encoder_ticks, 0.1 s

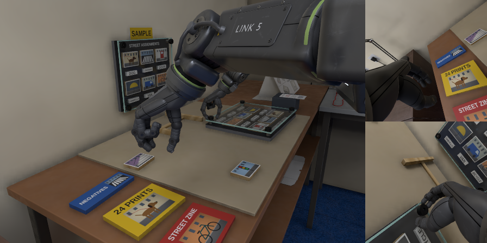R joints 93 72 -121 112 45 -40 61, 494 -323 60, -3 -1 -100, 100 7 -3, 29, tips 12 19 104, 20 61 106, 5 61 105, -8 34 51, -18 34 46. L joints 98 81 -100 129 60 -64 56, 462 299 201, 0 0 -100, -100 0 0, 25, tips 12 -20 104, 20 -58 106, 5 -59 105, -8 -34 55, -18 -33 50. Torso joints 725. Base. Camera 288 700 394, 29 -90 -32, -95 -30 -2
3103,2863,671,3320,2557,1594,2741,29,12,19,104,20,61,106,5,61,105,-8,34,51,-18,34,46,3167,2969,906,3518,2726,1319,2683,25,12,-20,104,20,-58,106,5,-59,105,-8,-34,55,-18,-33,50,725,0,0,2048

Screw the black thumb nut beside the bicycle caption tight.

3143,2873,631,3234,2959,1760,2125,31,12,18,104,20,62,106,5,61,105,-8,34,52,-18,33,49,3169,2968,907,3517,2728,1317,2683,25,12,-20,104,20,-58,106,5,-59,105,-8,-34,55,-18,-33,50,724,0,0,2048
